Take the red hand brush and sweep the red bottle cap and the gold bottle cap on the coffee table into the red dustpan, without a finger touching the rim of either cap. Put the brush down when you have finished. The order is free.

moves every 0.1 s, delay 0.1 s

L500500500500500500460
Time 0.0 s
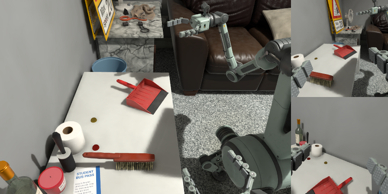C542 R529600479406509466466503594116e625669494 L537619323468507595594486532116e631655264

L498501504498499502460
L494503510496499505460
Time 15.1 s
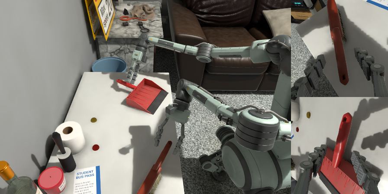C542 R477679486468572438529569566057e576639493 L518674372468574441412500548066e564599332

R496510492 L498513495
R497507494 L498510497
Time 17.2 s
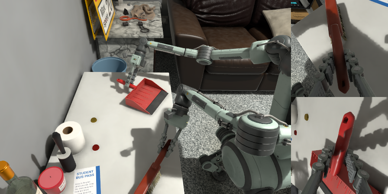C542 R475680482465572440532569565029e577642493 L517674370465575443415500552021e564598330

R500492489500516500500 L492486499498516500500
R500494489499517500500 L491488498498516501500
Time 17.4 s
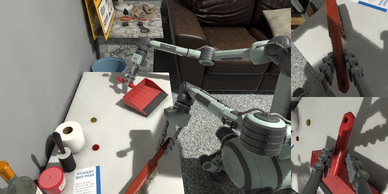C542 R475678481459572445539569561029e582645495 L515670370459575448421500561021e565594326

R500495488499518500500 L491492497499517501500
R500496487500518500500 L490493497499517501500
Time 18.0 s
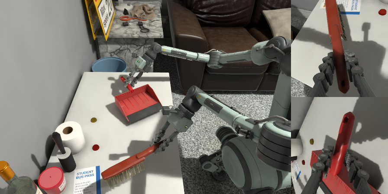C542 R475675472438572468561569539029e595653499 L507666368441574469455500589021e568587310

R502500484499517500500 L486499494500517501500
R502501484500517500500 L485499494500517501500
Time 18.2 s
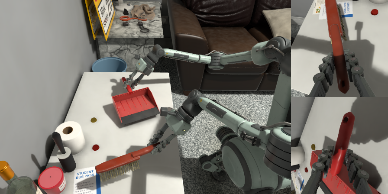C542 R475675468435572477566569530029e596655497 L504666366437574478468501595021e570586305

R502501483500518500500 L484500494499517501500
R502501482500518500500 L484502494499517501500
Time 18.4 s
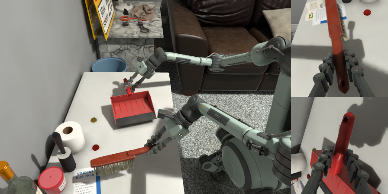C542 R476676466433572484568569524029e596656496 L502666365435574485477500597021e571586302

R501502482499518499500 L482503494500517501500
R501503482499518499500 L481504493500517501500
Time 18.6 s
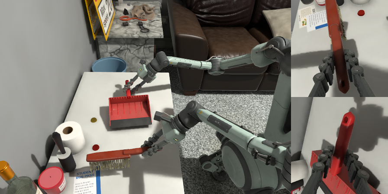C542 R476676462431572494571569514029e594659492 L498666364434574493491501600021e572587298

R501504482500517500500e488510479 L482506493500517501500
R502505482500516500500e487501487 L483508494500515501500e505503490
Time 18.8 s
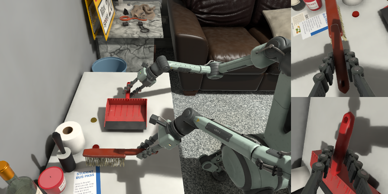C542 R476677458431572503573569504029e592662487 L494667363434575503505501600021e574587294

R501506484500513500500e485488501 L485509495500512501500e502503494
R500507487499510500500e485480510 L488509497500510502500e501505497
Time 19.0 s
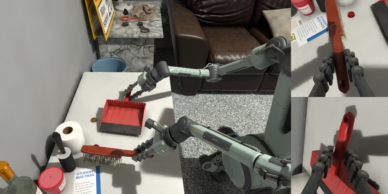C542 R477678452432572514572569493029e587661484 L489670361435575513520500598021e575588291

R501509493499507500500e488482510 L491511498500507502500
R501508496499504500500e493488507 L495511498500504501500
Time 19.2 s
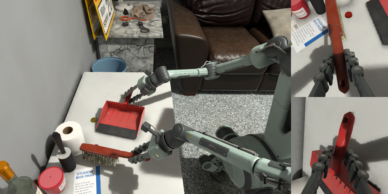C542 R476679451433572519571569489029e585659485 L487672361436575517526500597021e575589291

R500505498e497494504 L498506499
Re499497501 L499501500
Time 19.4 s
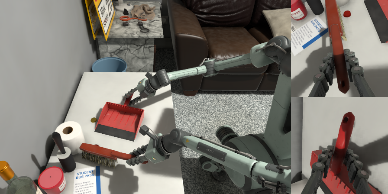C542 R477681449434572521571569486029e583656487 L486675360436575519529501596021e575591291

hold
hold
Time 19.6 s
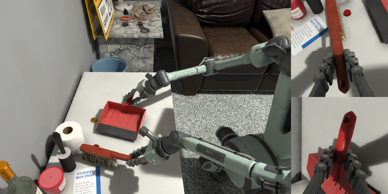C542 R477682449434572521571569486022e584655487 L486675360436575519529501596021e575591291

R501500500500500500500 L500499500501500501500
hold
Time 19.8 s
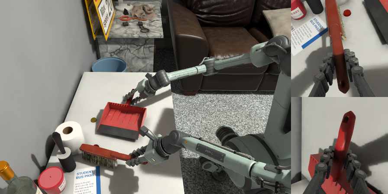C542 R477682450434572521571569486022e584655487 L486675360436575519529501596021e575591291

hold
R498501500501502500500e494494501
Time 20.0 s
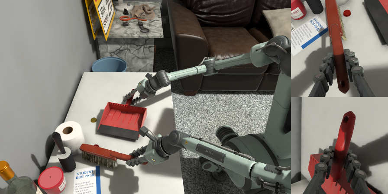C542 R477682450434572521571569486022e584655487 L486675360436574520529500596021e575591291

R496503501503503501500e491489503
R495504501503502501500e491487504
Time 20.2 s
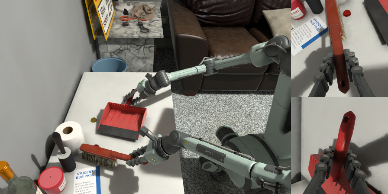C542 R476682450434572523571569486022e582653488 L486675360436574519529500596021e575591291

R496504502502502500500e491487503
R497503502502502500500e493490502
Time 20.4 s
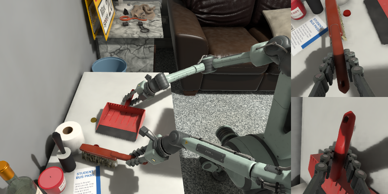C542 R475683450434571526570570487022e580650488 L486675360436574519529500596021e575591291

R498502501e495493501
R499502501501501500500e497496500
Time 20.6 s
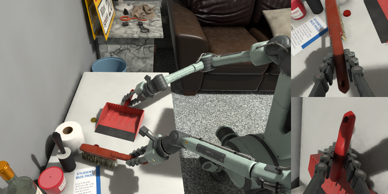C542 R474684450434570528570570486022e579649489 L486675360436574520529500596021e575591291

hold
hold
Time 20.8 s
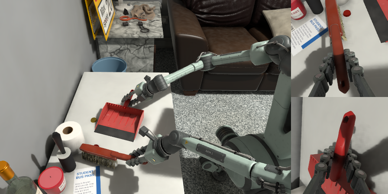C542 R474684450434570528570570486022e579648489 L486675360436574520529500596021e575591291

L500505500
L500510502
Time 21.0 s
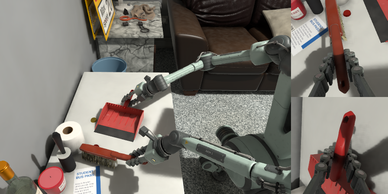C542 R474684450434570528570570486022e579648489 L486675360436574519529500596021e575591291

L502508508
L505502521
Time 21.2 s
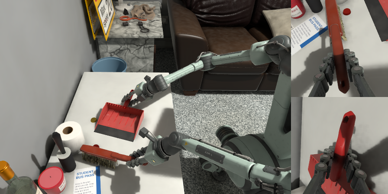C542 R474684450434570528570570486022e579648489 L486678361436574520529500596021e574593292

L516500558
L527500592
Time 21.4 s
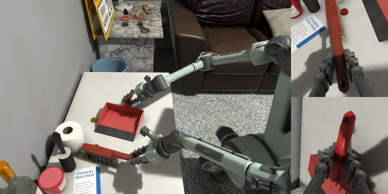C542 R474684450435570528570570486022e579648489 L487678365436574520529500596021e573594294

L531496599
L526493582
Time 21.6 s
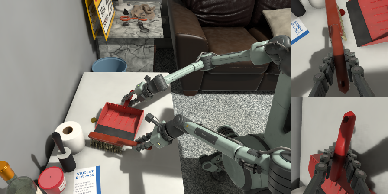C542 R474684450435570528570570486022e578648489 L494678390436574518528501596021e566597313

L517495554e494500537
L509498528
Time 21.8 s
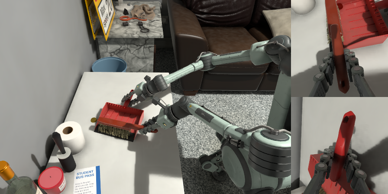C542 R474684450435570528570570486022e578649489 L500676406436574519529501596021e565597323

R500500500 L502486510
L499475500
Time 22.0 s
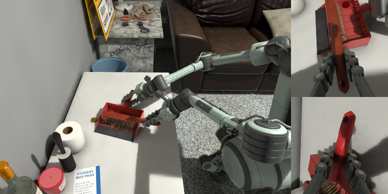C542 R474684450435570528569570486022e578649489 L501676410436575519529500596021e565596324

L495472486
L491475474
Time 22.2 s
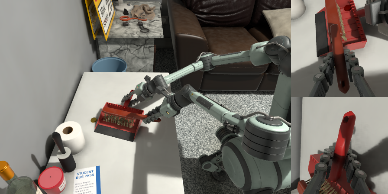C542 R474684450435570528570570486022e578649489 L500669409436574519529500596021e565592321

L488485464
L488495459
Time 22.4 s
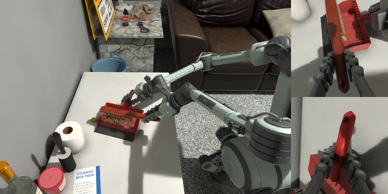C542 R474684450435570528570570486022e578649489 L498664403436574520530500596021e567589314

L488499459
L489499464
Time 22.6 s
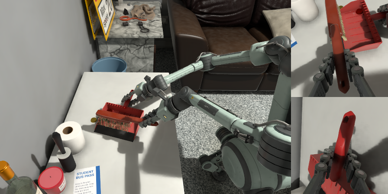C542 R474684450435570528570570486022e578649489 L496664394436574520530500596021e569589307

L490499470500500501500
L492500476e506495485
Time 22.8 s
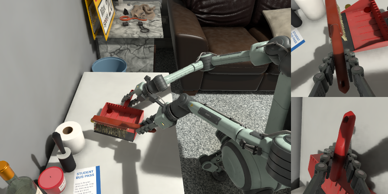C542 R474684450435570528570570486022e578649489 L493664386436574520530500595021e570589302

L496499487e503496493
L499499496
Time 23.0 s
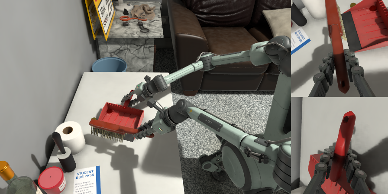C542 R474684450435570528570570486022e578648489 L492664381436574520530500595021e571588301

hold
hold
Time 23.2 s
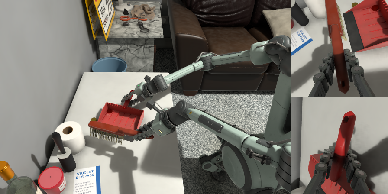C542 R474684450435570528570570486022e578648489 L492664381436574520530500596021e571588301

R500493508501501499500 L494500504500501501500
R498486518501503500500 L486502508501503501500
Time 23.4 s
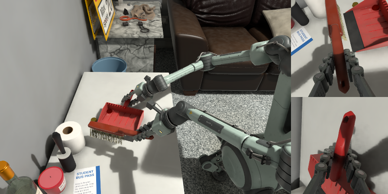C542 R474684450435570528570570486022e578648489 L492664381436574520530500596021e571588301

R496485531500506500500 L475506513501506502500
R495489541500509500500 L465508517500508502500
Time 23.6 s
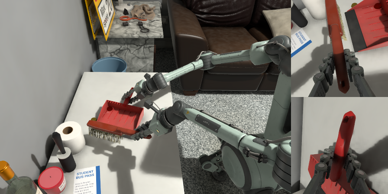C542 R474682454436570530570570485022e579647490 L489665383437575521532500595021e570589303

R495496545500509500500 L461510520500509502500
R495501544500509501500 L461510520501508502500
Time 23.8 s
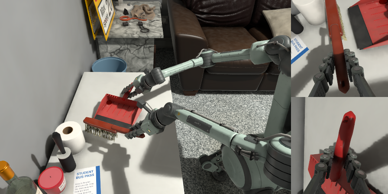C542 R473679463438571534569570481022e579645492 L481667387438575525538500593021e568592308

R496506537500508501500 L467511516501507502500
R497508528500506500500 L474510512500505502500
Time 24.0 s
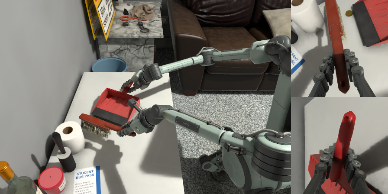C542 R472680473440570538567570476022e580644494 L473670391440575530544499590021e566597315

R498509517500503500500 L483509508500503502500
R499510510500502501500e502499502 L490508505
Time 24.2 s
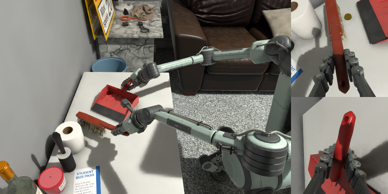C542 R471682480443571542566570472022e581644495 L466673394442575533549500587021e565605322

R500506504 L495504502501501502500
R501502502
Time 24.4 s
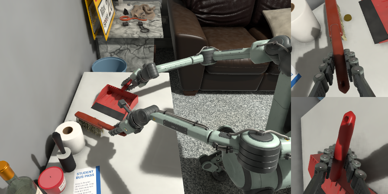C542 R471684481442570542565570472022e582644495 L465675395442574533549500587021e565606324

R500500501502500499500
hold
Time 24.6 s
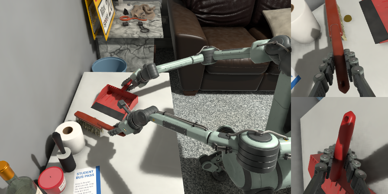C542 R471684482442570542565570471022e582644496 L464675395442574534550500587021e565607324

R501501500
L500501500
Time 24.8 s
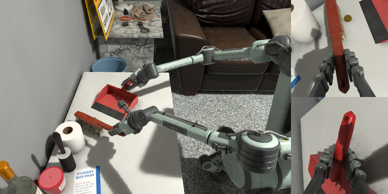C542 R471684482442570542565570471022e582644496 L464675395442574534550500587021e565607324

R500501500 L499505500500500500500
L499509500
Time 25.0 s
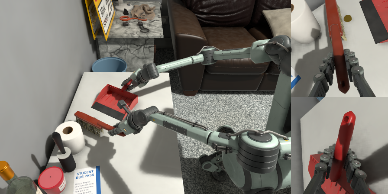C542 R471684482442570542565570471022e582644496 L465675395442574534550500587021e565607324

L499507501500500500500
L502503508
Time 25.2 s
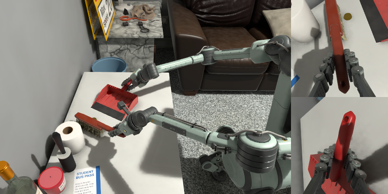C542 R471684482442570542565570471022e582644496 L464678395442575533550500587021e565609325

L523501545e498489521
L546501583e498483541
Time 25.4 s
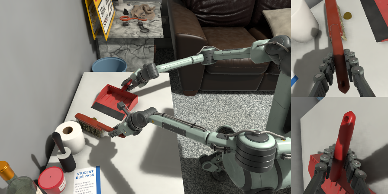C542 R471684482442570542565570471022e582644496 L465678396442575533550500587021e564609326

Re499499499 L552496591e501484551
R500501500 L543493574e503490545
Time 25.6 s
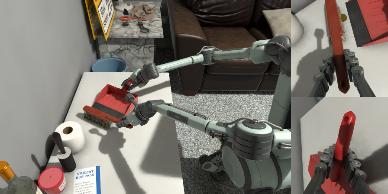C542 R471684482442570542565570471022e582643496 L477678419441574532549501587021e565603340

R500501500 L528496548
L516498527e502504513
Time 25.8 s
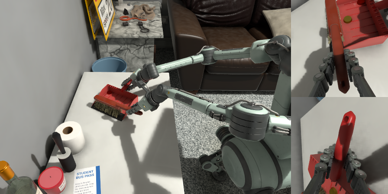C542 R471684482442570542565570471022e582643496 L484676430441574532548501587021e565602345

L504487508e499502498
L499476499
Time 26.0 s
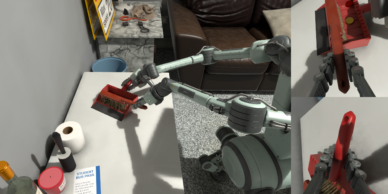C542 R471684482442570542565570471022e582644496 L488676437442575532549500587021e566603349

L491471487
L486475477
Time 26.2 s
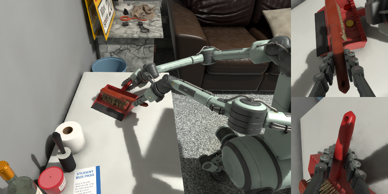C542 R471684482442570542565570471022e582644496 L487669437443575533550500587021e565600345

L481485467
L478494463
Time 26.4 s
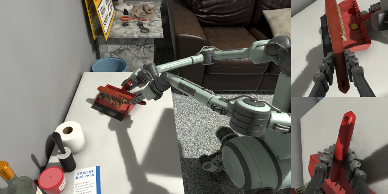C542 R471684482442570542565570471022e582644496 L484665431443575533550500587021e565598340

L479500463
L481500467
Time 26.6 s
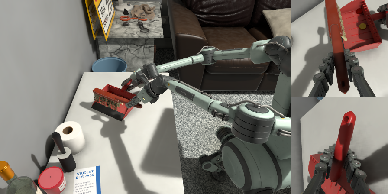C542 R471684482442570542565570471022e582644496 L480664424443575533550500587021e564599337

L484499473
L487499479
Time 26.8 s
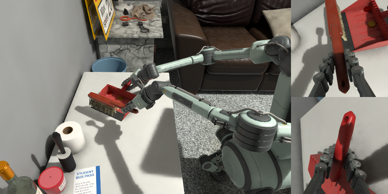C542 R471684482442570542565570471022e582644496 L476664417443575533550500587021e564600332

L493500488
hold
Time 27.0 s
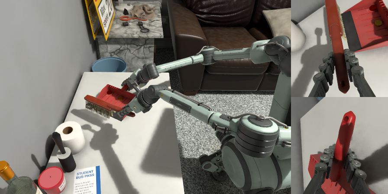C542 R471684482442570542565570471022e582644496 L473664412443575533550500587021e564601330

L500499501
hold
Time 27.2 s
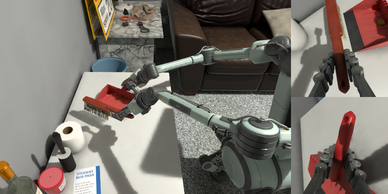C542 R471684482442570542565570471022e582644496 L473664411443575533550500587021e564601329

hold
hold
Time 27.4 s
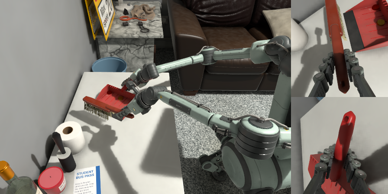C542 R471684482442570542565570471022e582644496 L473664411443575533550500587021e564601329

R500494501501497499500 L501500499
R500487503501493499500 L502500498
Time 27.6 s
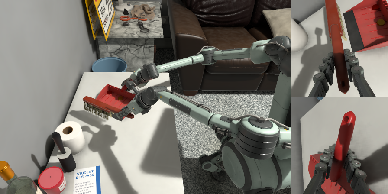C542 R471684482442570541565570472022e582644496 L473664411443575533550500587021e564601329

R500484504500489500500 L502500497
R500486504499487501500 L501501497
